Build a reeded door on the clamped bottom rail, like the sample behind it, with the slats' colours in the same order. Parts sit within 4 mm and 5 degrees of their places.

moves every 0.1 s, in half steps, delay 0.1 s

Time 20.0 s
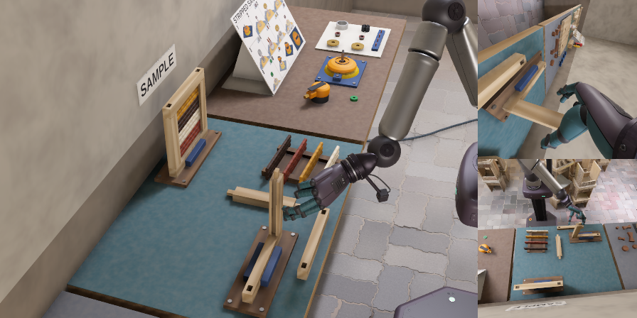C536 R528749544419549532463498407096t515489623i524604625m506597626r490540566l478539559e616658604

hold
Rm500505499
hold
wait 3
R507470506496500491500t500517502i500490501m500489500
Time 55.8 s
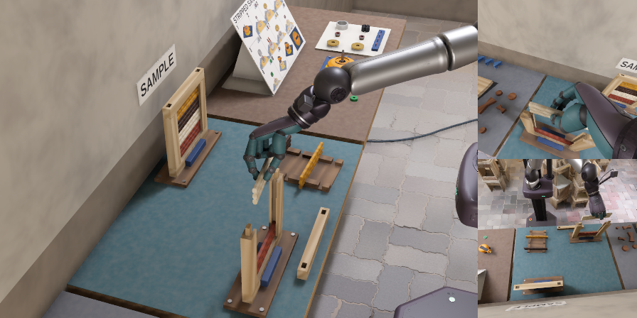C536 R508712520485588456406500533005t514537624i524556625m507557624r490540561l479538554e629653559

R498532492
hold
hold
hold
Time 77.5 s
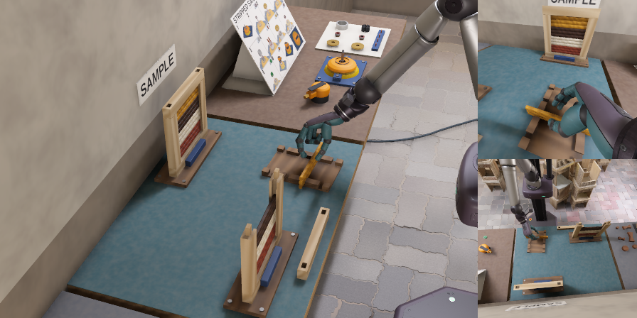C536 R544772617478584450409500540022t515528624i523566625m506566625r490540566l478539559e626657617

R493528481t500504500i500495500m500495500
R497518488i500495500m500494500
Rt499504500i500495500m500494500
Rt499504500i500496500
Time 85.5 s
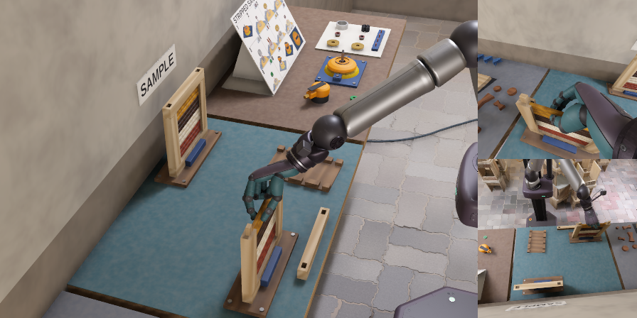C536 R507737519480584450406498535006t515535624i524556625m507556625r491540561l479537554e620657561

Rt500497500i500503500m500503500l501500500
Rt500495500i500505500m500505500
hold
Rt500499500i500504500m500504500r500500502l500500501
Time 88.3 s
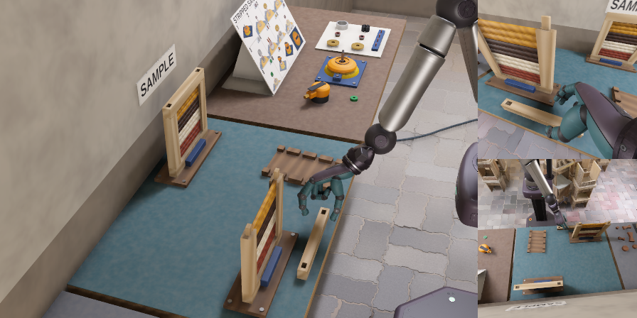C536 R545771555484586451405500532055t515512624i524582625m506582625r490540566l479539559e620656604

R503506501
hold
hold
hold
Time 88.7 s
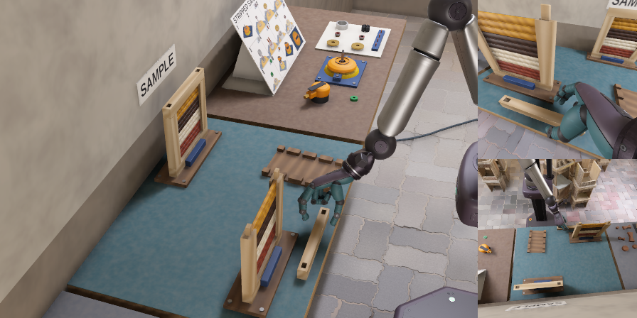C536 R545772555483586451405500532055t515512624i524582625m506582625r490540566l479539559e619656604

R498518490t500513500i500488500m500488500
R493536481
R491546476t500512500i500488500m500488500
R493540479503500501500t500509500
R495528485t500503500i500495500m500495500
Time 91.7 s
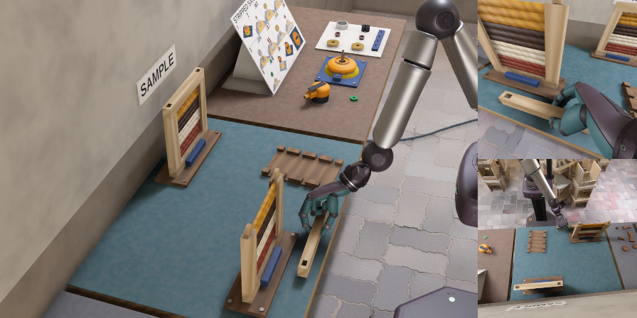C536 R543774551483586452405500532019t515530624i523564625m506564625r490541558l479539554e615657600

R503364501
R501360502
R502364499
R502368499
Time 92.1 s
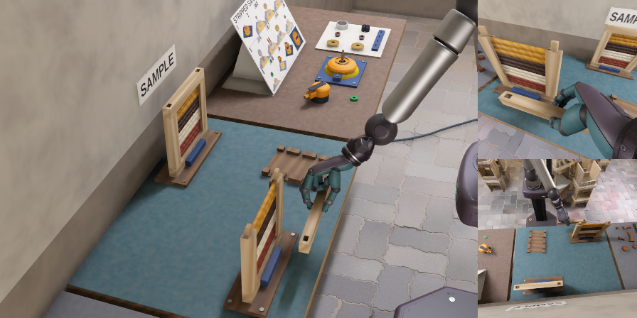C536 R543756551483586452405499532019t515530624i523564625m506564625r490541558l479539554e631648593

R495370494498500501500
R480368485e578484453
R460376475e540494468
R437390463
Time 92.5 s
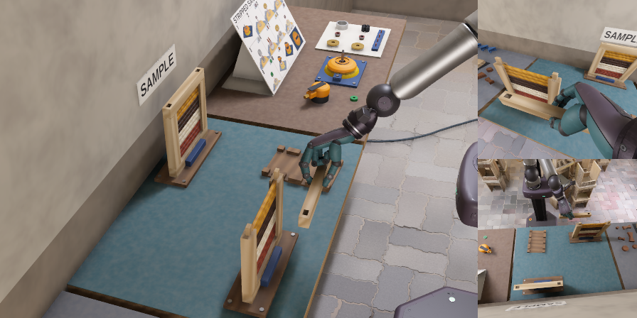C536 R540732548483586452405499532019t515530624i523564625m506564625r490541558l479539554e649643580

R418404452
R408412443
R403416439
R403420439
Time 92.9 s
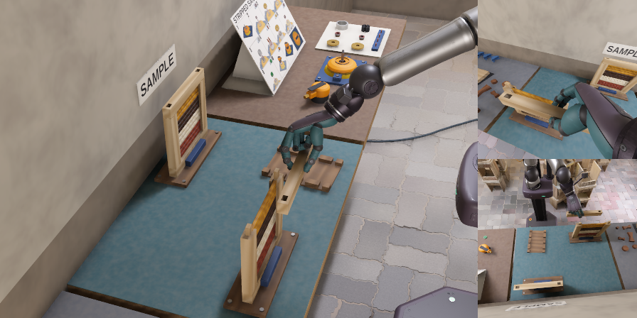C536 R526717540483586452405500532019t515530624i523564625m506564625r490541558l479539554e643644575

R412450444
R428496454
R453532469
R476548482
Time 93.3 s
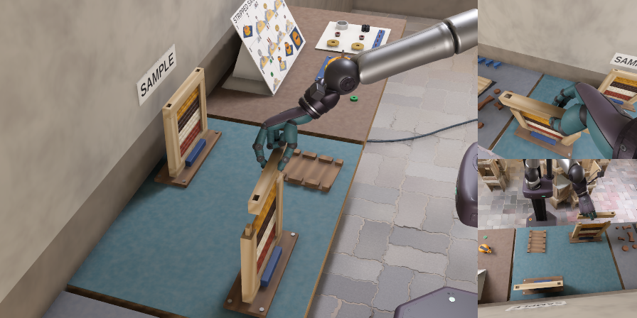C536 R513713532484586452405500532019t515530624i523564625m506564625r490541558l479539554e634648570

R493538494
R500522500
hold
R503502501
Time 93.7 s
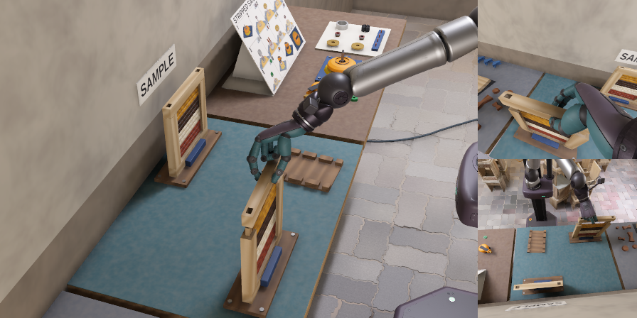C536 R511719530483586452405500533019t515530624i523564625m506564625r490541558l479539554e630650568

hold
hold
R503502503497502499500
R503506503496504500500
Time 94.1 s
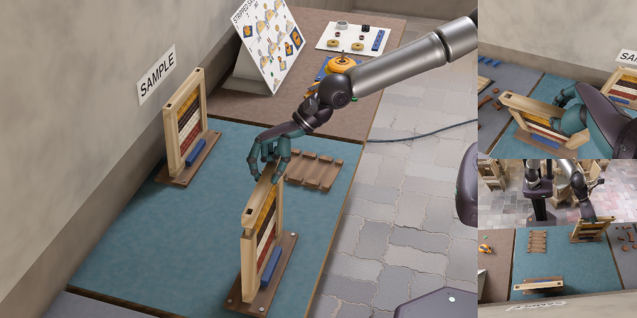C536 R511720530483586452405500533019t515530624i523564625m506564625r490541558l479539554e630650568

R502508504496504500500
R503510503
R503510501
R503512501498500501500
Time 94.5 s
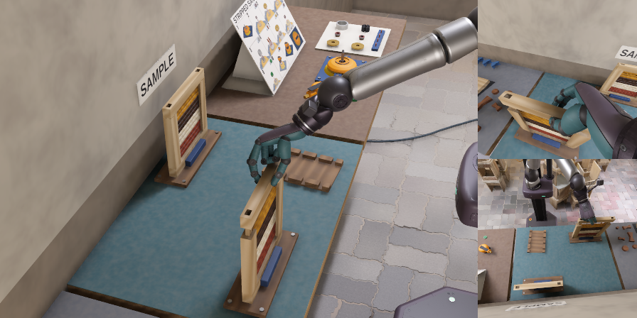C536 R511722530482585450406500534019t515530624i523564625m506564625r490541558l479539554e629650568

R503512501
R503514503
R503516501
R503518501
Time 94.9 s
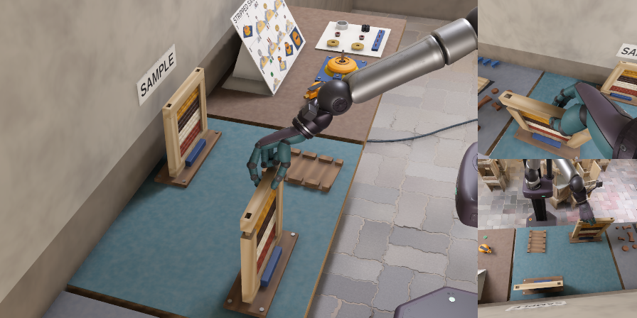C536 R511724530482585450406501534019t515530624i523564625m506564625r490541558l479539554e628650568

R503520501
R503520503
R503516503
R503510501
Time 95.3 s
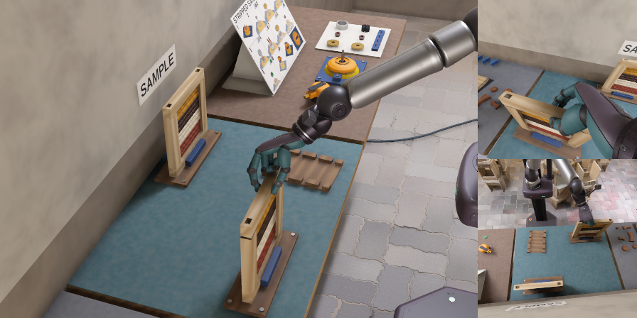C536 R511727530482585450406501534019t514530624i523564625m506564625r490541558l479539554e627651567

R503506501
hold
Rl500499501
Rl499498501
Rl499498501
hold
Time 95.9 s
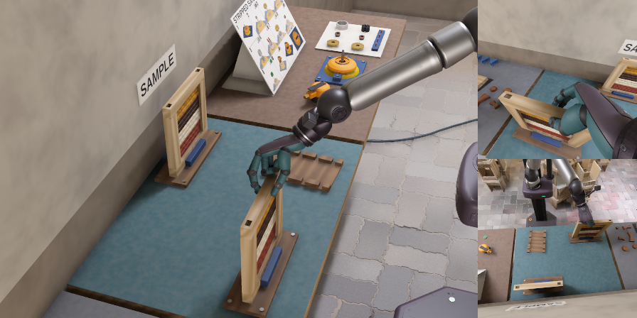C536 R511728530482585450406500534020t515529624i523564626m507564625r490541557l478537555e627651567

Rt501508498i499496499m500496499
R503498501t500501500i500500501m500499500l500501500
Rt500498500i500502500m500502500
Rt500496500i500504500m500504500
Rt500490500i500511500m500511500r500500502l501500501
Rt500486500i500513500m500513500r500499504l501501503
R506484508t500490500i500509500m500509500l501501504
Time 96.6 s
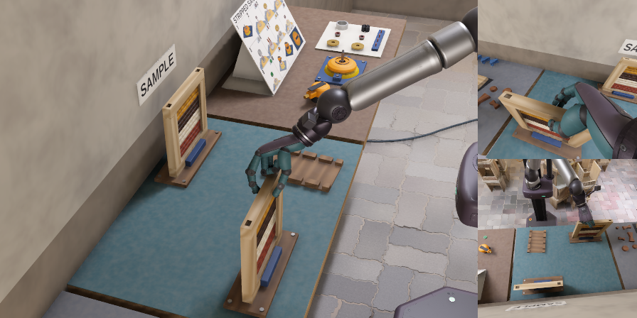C536 R511728530482585450406501534035t515522625i523572626m507572625r490541558l478537555e627651567

R511462524l501502504
R523440536t500499500r500500502
R541426545r500500502
R558426544i501500500r500500502
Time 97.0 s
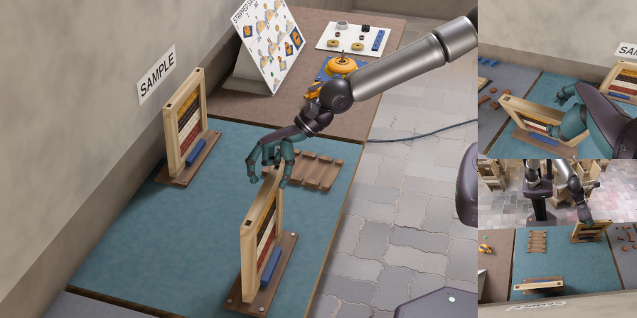C536 R514721535482585450406501534049t514515624i523578626m507578625r490540563l479539560e632648571

R570428542r500500502
R570438538r500500502
R563450531r500500502
R546466523
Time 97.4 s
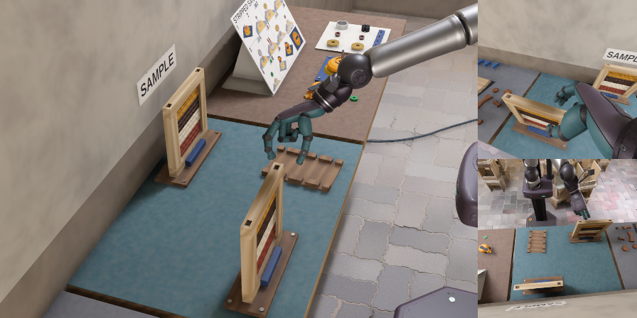C536 R524711541482585450406500534048t514515624i524578626m507578625r490540565l479539560e644644576

R526480514
hold
hold
hold
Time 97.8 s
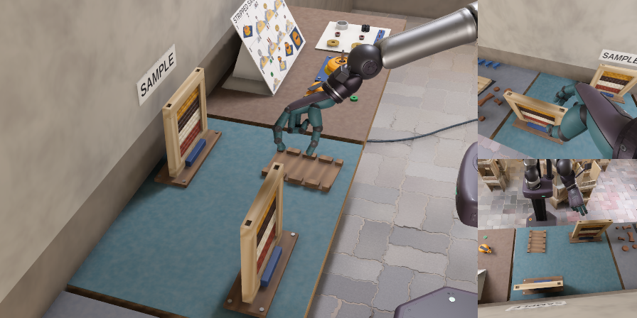C536 R527708542482585450406500534048t514515624i524578626m507578625r490540566l479539560e648643577

hold
hold
hold
hold
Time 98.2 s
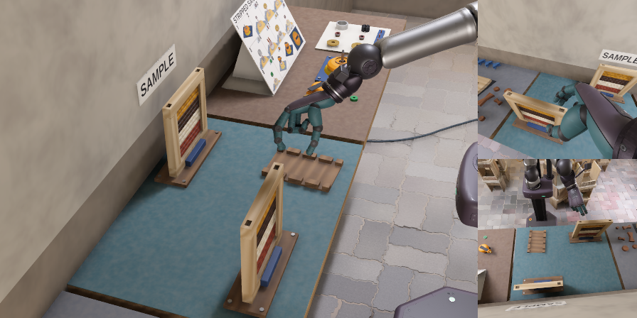C536 R527708542482585450406501534048t514515624i524578626m507578625r490540566l479539560e648643578

R503498501
hold
hold
hold
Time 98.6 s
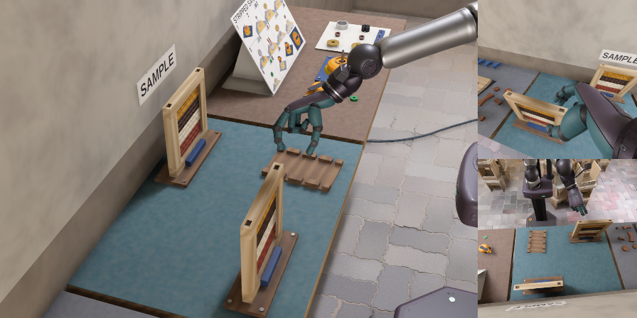C536 R527708542482585450406501534048t514515624i524578626m507578625r490540566l479539560e648643578

done
